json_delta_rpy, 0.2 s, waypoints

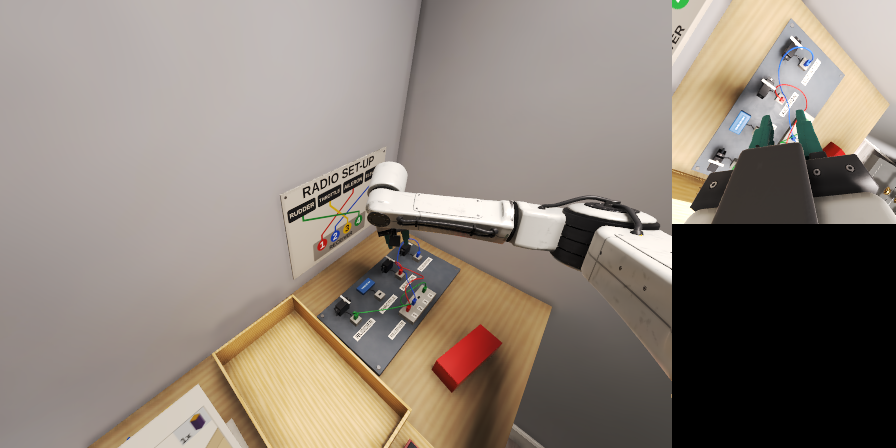R 761 -363 179, -4 -35 -94, -64 -71 29, 34. Base. Head -45 38. Camera 504 134 654, 56 -55 -61, -70 -71 0

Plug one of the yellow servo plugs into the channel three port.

{"arm": {"position": {"x": -12.5, "y": 61.7, "z": 0.3}, "rotation": {"roll": 2.6, "pitch": 8.5, "yaw": 15.7}, "grip": 0.42}, "base": {"forward": 0.1, "left": -0.1, "turn_left": 0.0}, "head": {"pan": 0.1, "tilt": 0.1}}
